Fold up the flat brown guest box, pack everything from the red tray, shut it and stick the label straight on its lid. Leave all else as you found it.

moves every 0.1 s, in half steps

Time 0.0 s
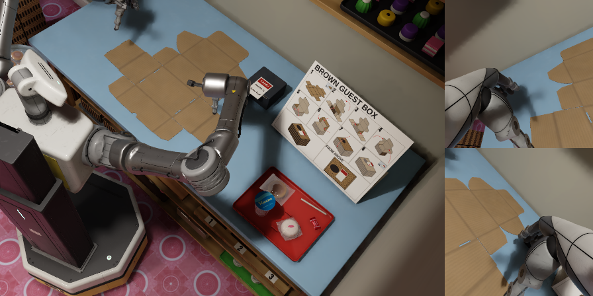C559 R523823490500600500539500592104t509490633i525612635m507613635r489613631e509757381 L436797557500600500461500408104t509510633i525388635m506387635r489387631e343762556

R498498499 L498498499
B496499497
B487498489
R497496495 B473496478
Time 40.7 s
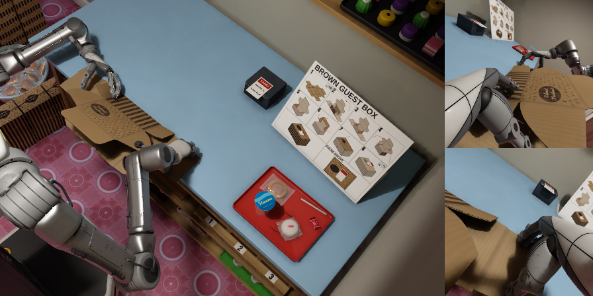C559 R487847439497600507567497574085t510500633i525601636m507601635r489601631e466814330 L412835499488546412401497512104t509510633i525388635m506387635r490386631e327809491

hold
Lr494508502
hold
Rt501509501m498501501
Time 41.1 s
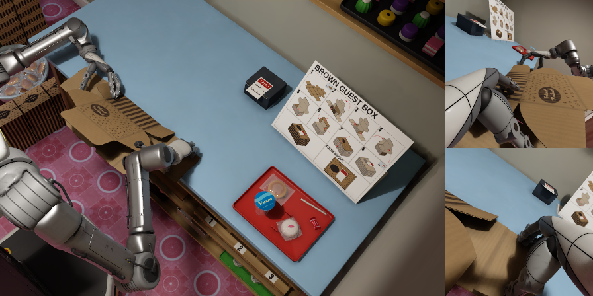C559 R487847439497600507567497574085t510500633i525601636m507601635r489601631e466814330 L412835498488545412401497512104t509510633i525388635m506387635r489386631e327809491

hold
hold
L495506491
L489506488498498507500
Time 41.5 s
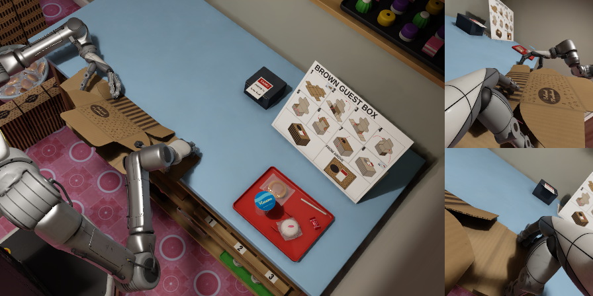C559 R487847439497600507567497575084t510500633i525601636m507601635r489601631e466814330 L412835498488545412401497512104t509510633i525388635m506387635r488386631e327809491

Rt501509502 L489506488
Rt501510502
Rm498501501 Lr496510502
Rt501505501 Lr496511502
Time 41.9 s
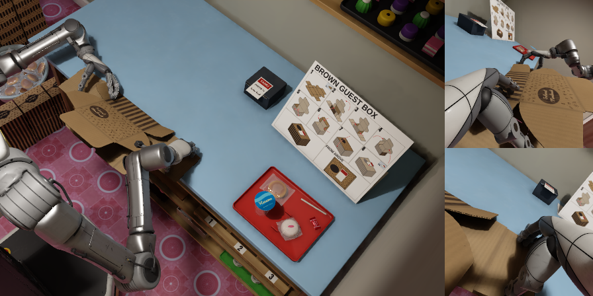C559 R487847439496600506567498574084t510501634i525601636m506602635r489601631e466814330 L411835497489545412401496510104t509510633i525388635m506387635r488385631e325809490

Rt500506500i500497500m500499500
Rt500510501i499494501m500497500
Rt500516501i499492501m500496500 Lr496511503
Rt500514500i500496500 Lr496511503
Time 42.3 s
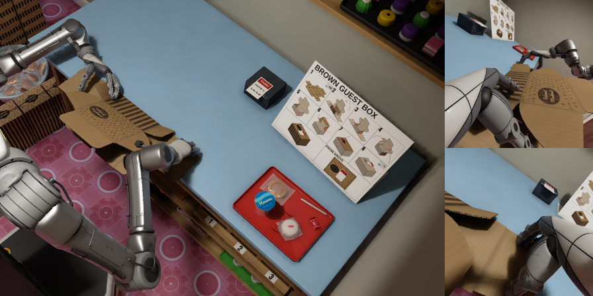C559 R487847439496600506567498574081t510500634i524595636m507601635r489601631e466814330 L411835497489545411401496511104t509510633i525388635m506387635r488385631e325809490

Rt500512501i500499500 Lr497512503
Rt500510500i500502499m499496500
Rt500508501i500503500m499497501
Rt500506501i500504500m499498501 Lr497512503
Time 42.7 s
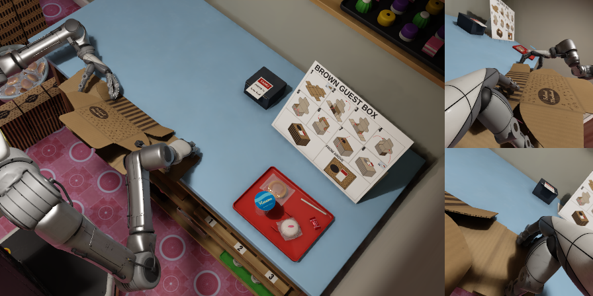C559 R487847439496600506567498574081t510500634i524595636m507601635r489601631e466814330 L411835497489545411401496511104t509510633i525388635m506387635r488386631e325809490

Rt500505500i500504500
Rt500504500m499499500
Rt500506500
Rt500506501
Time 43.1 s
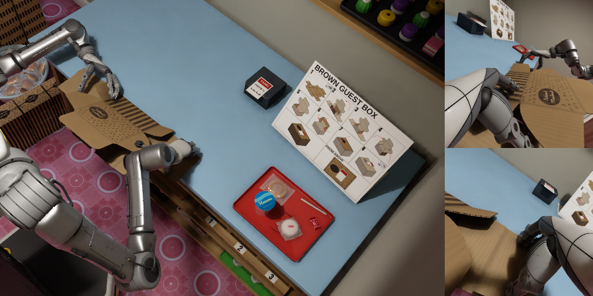C559 R487847439496600506567498574084t510500633i524599636m507601634r489601631e466814330 L411835497489545411401496511104t509510633i525388635m506387635r488387631e325809490

Rt500505501
Rt500504501i500501500
Rt500503500
Rm499500501
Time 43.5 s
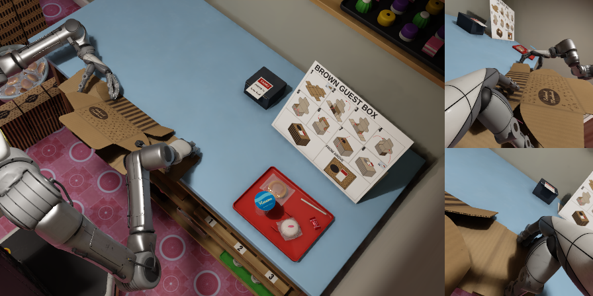C559 R487847439496600506567498574084t510500634i525599636m507601634r489601631e466814330 L411835497489545411401496511104t509510633i525388635m506387635r488387632e325809490

hold
Lr497511502
Rt500503501i500501500
hold
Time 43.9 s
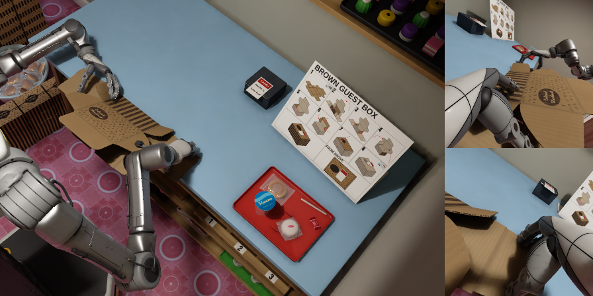C559 R487847439496600506567498574085t510500633i525600636m507601635r489601631e466814330 L411835497489545411401496511104t509510633i525388635m506387635r488387631e325809490

Lr498511502
hold
Rt500505501i500499500m499499501
Rt500506501i500498500 Lr497510502
Rt500507501
Rt500508500i500498500 Lr497509502
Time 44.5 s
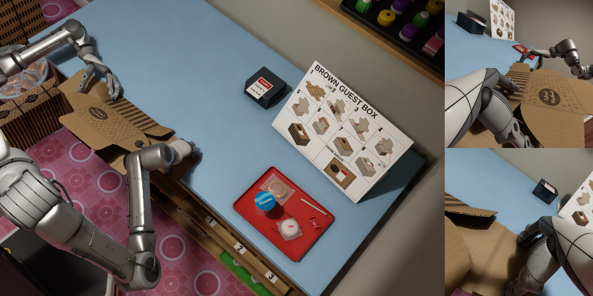C559 R487847439496600506567498574084t510500634i525599636m507601635r489601631e466814330 L411835497488545411401496511104t509510633i525388635m506387635r489388631e325809490

Rt500508500
Rt500508500
Rt500506501
Rt500505501i500501500 Lr497508502
Rt500504501i500502500
Rm499500501
Rt500503501
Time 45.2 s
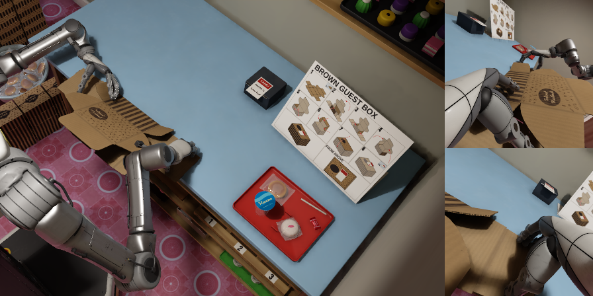C559 R487847439496600506567498574084t510500634i525599636m507601635r489601631e466814330 L411836497488545411401496511104t509510633i525388635m506387635r489388632e325809490

Ri500501500 Lr497507502
Rt500504500
Rt500508500i500498500m499499500
Rt501511500i500496500m499498500
Rt500510501
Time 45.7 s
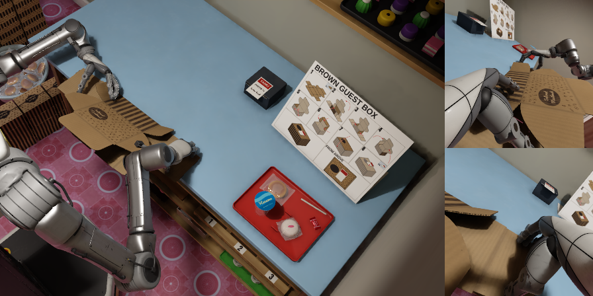C559 R487847439496600506567498574083t510500633i525597636m508601634r489601631e466814330 L410835497488545411401496511104t509510633i525388635m506387635r489388632e325809490

Rt500508501i500499500m499498501
Rt500506501i500502500 Lr496506501
Rt500505501m499499501
Rt500504501i500502500
Ri500502500
Rt500503501
hold
Rt500507501i500498500m499499501
Rt500511500i500496500m499498500 Lr496505501
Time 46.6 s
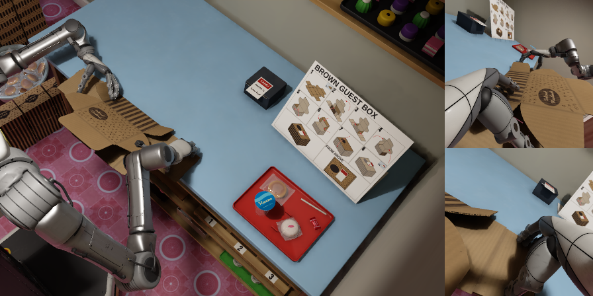C559 R487847439496600506567498574084t510500634i525599636m507601635r489601631e466814330 L410836497488545411401496511104t509510633i525388635m506387635r489388631e325809490

Rt501514500i500495500m499497500
Rt501513500
Rt500510501i500500501m499497501
Rt500507501i500502500m499498501
Rt500505501i500503500
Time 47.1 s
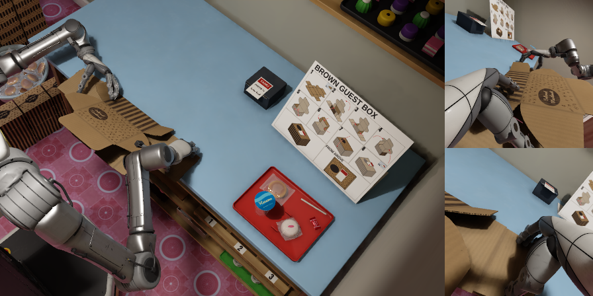C559 R487847439496600506567498574082t510500634i525596636m507601635r489601631e466814330 L410836497488545411401496511104t509510633i525388635m506387635r489387631e325809490

Rm499499501
Rt500504501i500503500 Lr497505502
Rt500503500
hold
Rt500507501i500498500m499499501 L500504497
Rt500507501 Lr496504501
Rt500506501i500499500
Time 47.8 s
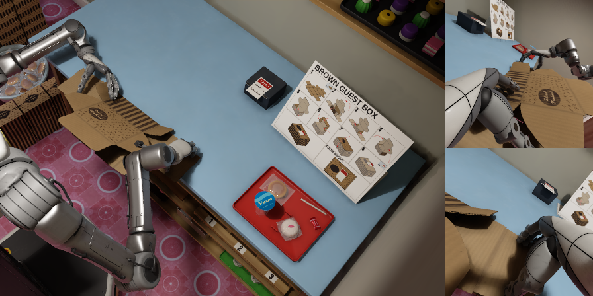C559 R487847439496600506567498574083t510500634i525598636m507601635r489601631e466814330 L410836497488545411401496511104t509510633i525388635m506387635r489388632e325809490

Rt500505500i500501499
Rt500504500
Rm499500501
Ri500501500 Lr496503501
Rt500503501
Ri500501500
hold
Ri500501500 Lr496502501
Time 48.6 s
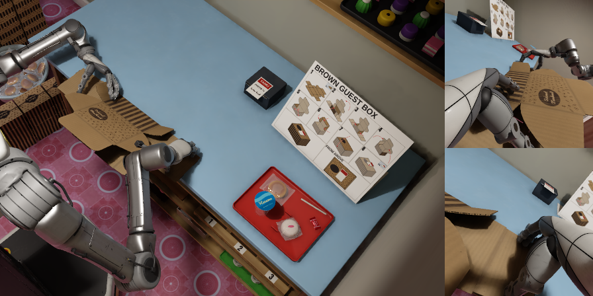C559 R487847439496600506567498574085t510500634i525600635m507600635r489601631e466814330 L410836497488545411401496511104t509510633i525388635m506387635r489388632e325809490

hold
Rt500502500
hold
hold
hold
Lr496502500
hold
Lr496501500
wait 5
Lr496501501
hold
hold
L503496500493492504500
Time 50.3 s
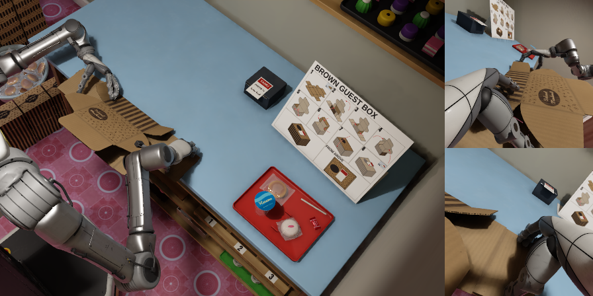C559 R487847439497600507567497574085t510499633i525601635m507600635r489601631e466814330 L410835497488544411401495511104t509510633i525388635m506387635r489387631e325809490

L504490502486484505500
L504486504481480507500
L504484504481480507500
L507484504483480508500
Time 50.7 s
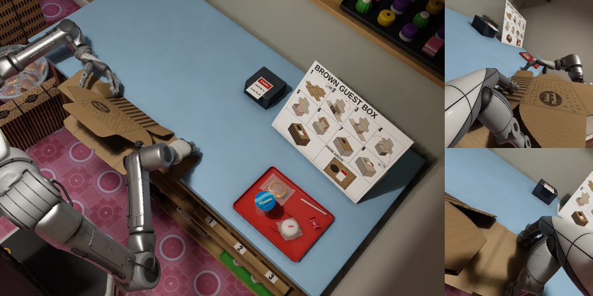C559 R487847439497600507567497574085t510499633i525601635m507600635r489601631e466814330 L412832498500533405400492497104t509510633i525388635m506387635r485387632e322811488

L510484505483480511500
L511484506483480511500r503499500
L511486506481480509500
L510486507480480511500r503499499
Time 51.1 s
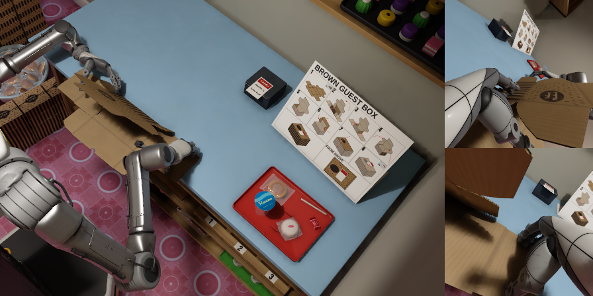C559 R487847439497600507567497574085t510499633i525601635m507600635r489601631e466814330 L415829499512520403403483485104t509510633i525388635m506387635r488386632e320813486

L513486507481480512500
L514486509481480512500
L513488507480482514500
L513490507481482515500
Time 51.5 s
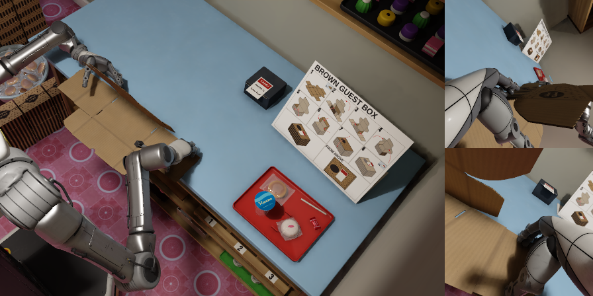C559 R487847439497600507567497574085t510499633i525601635m507600635r489601631e466814330 L418825501524508403408471475104t509510633i525388635m506387635r488386631e318814484

L514490509484484515500
L514490509485486514500
L515490510485486514500
L518490513483486517500
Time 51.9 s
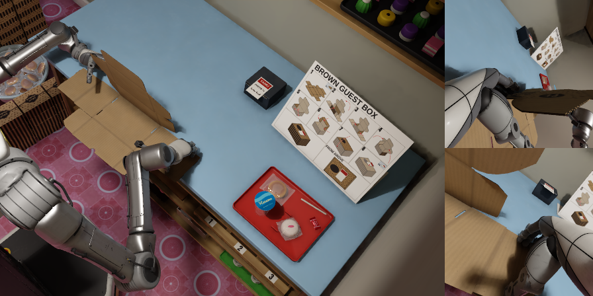C559 R487847439497600507567497574085t510499633i525601635m507600635r489601631e466814330 L421823504534500406415458469104t509510633i525388635m506387635r488386631e317814484

L521490513482488519500
L522492515482488519500
L521494516484490518500
L517498515490492515500
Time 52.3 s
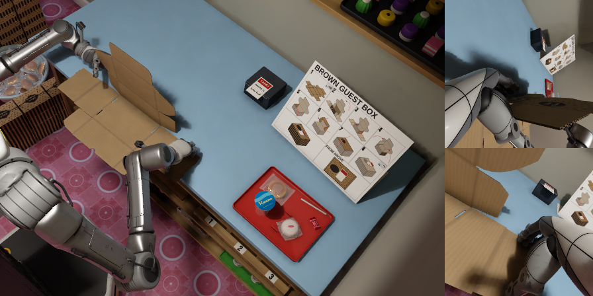C559 R487847439497600507567497574085t510499633i525601635m507600635r489601631e466814330 L426821508542494409424443469104t509510633i525388635m506387635r488386631e318812486

L515500513494494511500
L515502513497496508500
L515504513497498508500
L515506513498498507500
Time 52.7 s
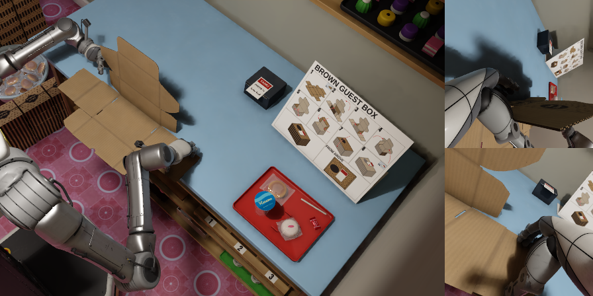C559 R487847439497600507567497574085t510499633i525601635m507600635r489601631e466814330 L429822511544494411429437469104t509510633i525388635m506387635r488386631e321811489

L514506512498498507500
L508504506
hold
hold
hold
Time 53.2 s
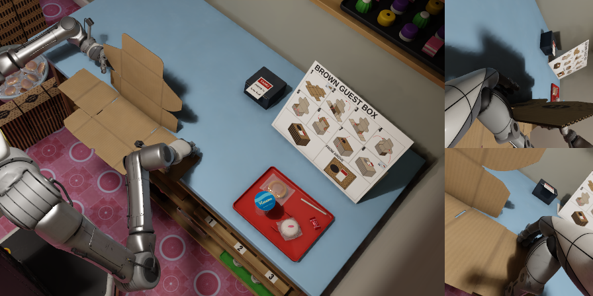C559 R487847439497600507567497574085t510499633i525601635m507600635r489601631e466814330 L431823512545494411431435469104t509510633i525388635m506387635r488386631e323810490

R497504497t500501500i500501500m499502500r500501500 L483498514
R497490497t499497501i500506501m499506501r500506500 L462494533
R497470497t499492500i500507501m499510500r500509500 L441492551
R494452500501498499500t499491499i500506500m500510500r500510500 L422488554503500500500
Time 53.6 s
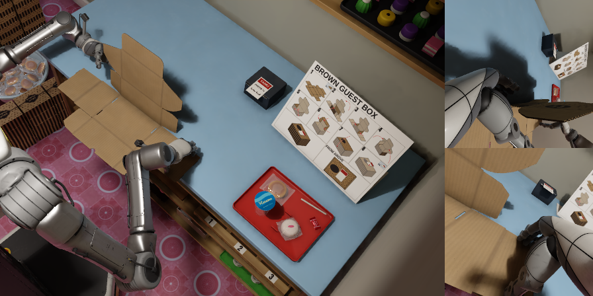C559 R487844439496600507567498574095t510496634i525607636m506606636r489607632e466814330 L424822519545494411431435469104t509510633i525388635m506387635r488386631e319808492

R484458501500486497500i500506499e527480502 L406484529514496498500
R474472502500472494500e531476495 L398480497524492496500
R470478503500464494500 L399482477531490495500
R470482503500462494500 L406484471534490495500
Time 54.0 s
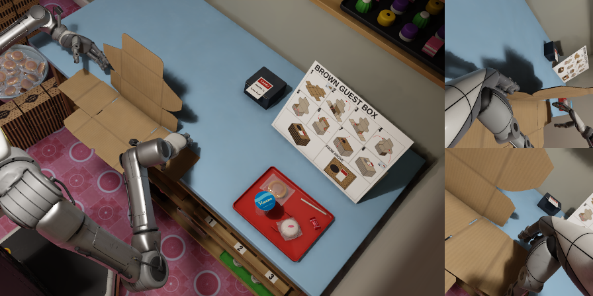C559 R483837440499600506553495584104t509490633i525611635m507612635r489613632e472809329 L403820521550507414432442455104t509510633i525388635m506387635r489386631e299807488

R472488505500464494500 L420488468536490494500
R470490506500464494500 L433492464534490492500
R471492508500462494500 L449496460533490491500
R474494511500462494500 L460500455531492490500
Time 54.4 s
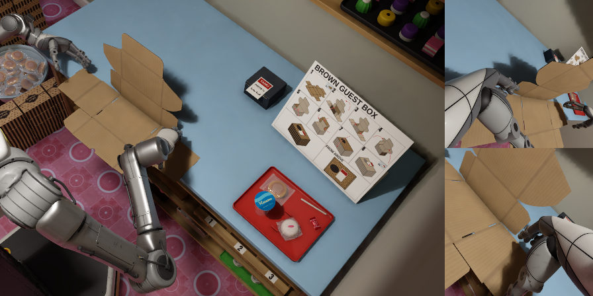C559 R476835441502600506528494596104t509490633i525611635m507612635r489613632e477804328 L389819515558527423434459437104t509510633i525388635m506387635r489386631e281808475

R477496514502464496500 L473504451533492488500
R477498516502464496500 L484508449533492488500
R478500518500462494500 L496512446533494488500
R480502522500462494500 L502514443533494488500
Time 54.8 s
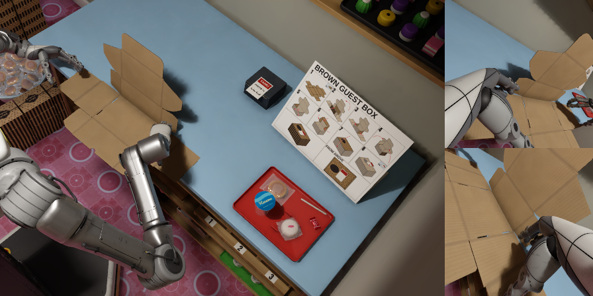C559 R472835445505600507500493600104t509490633i525611635m507612635r489613632e483799331 L385821505564540435436482426104t509510633i525388635m506387635r488386631e273812458

R482504525500464494500 L506518442533494488500
R484506524500464494500 L507520444533492488500
R484506524500464494500 L506522445533492488500
R485506525502464496500 L504522444536492488500
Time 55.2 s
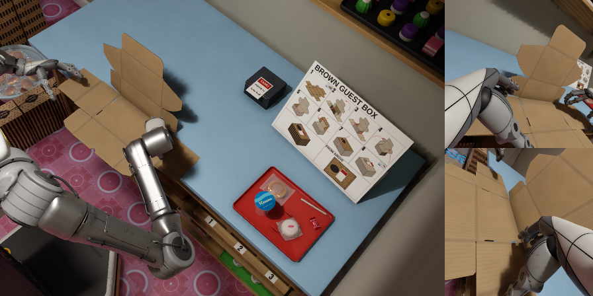C559 R468837451508599508473494596104t509490633i525611635m507612635r489613632e489793337 L387825494571549450440507421104t509510633i525388635m506387635r488386631e273817439

R487506527502462496500 L502524443534492490500
R488508525500462494500 L500524445534492490500e504504405
R488506525500464494500 L497526445534494490500e500494412
R489504527500464494500 L496528446533494488500
